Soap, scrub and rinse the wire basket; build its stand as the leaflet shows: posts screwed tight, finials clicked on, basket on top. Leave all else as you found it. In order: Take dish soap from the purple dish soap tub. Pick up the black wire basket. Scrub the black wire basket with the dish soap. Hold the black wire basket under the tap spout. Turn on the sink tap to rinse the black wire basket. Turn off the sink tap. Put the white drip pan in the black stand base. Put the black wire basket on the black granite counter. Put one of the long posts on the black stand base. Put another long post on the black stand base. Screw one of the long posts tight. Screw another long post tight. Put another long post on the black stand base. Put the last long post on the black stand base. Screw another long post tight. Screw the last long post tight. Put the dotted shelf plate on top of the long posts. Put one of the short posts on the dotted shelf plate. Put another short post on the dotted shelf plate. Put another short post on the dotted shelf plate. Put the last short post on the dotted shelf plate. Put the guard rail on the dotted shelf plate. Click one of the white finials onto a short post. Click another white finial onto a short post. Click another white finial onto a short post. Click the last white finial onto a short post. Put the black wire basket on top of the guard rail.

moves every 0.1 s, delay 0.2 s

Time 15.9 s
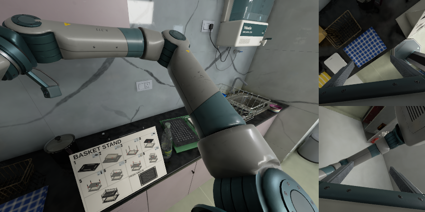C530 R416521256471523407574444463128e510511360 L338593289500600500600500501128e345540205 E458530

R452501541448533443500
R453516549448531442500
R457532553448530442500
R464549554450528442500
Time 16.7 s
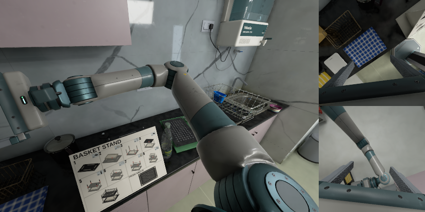C530 R389537286419503441458426553128e515536371 L338593289500600500600500501128e345540205 E458530

R512587530463524451500e510525506
R520585523467522454500e510521505
R527581516470520457500e509521504 L502499499
R531574511474518461500
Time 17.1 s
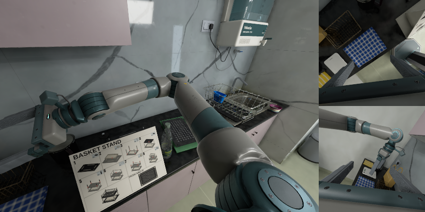C530 R391566297414528458453486587128e519547374 L338593289500600500600500501128e345540205 E458530

R534565506478517465500
R533556503482515469500
R531547500486512474500e505512502
R527537500489510479500e505511502
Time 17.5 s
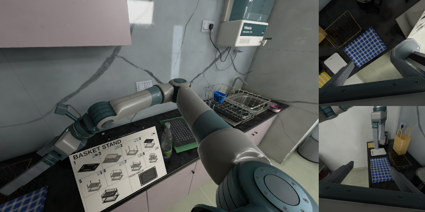C530 R401589300422551463474528592128e522553375 L338593289500600500600500501128e345540205 E458530

R523528499492507484500e502510500
R517518499495505489500
R510510499497502493500
hold
